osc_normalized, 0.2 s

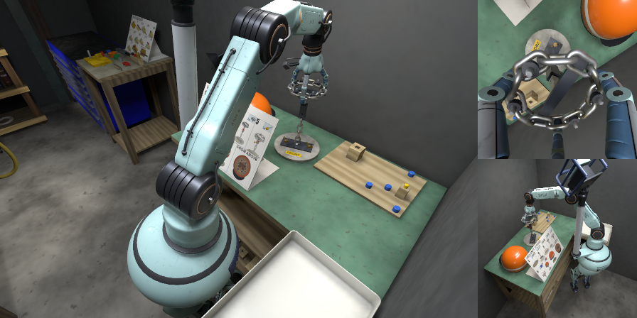R 323 543 298, 6 15 -99, 30 94 17, 123, tips 0 -71 149, 59 35 150, -59 36 149. Base. Camera 144 -386 738, -7 75 -66, 100 9 -1

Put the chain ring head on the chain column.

[-0.002, -0.001, -0.059, 0.000, 0.000, 0.000, -0.53, 0.000, 0.000, 0.000, 0.000, 0.000, 0.000, 0.000, 0.000, 0.000, 0.000, 0.000, 0.000]
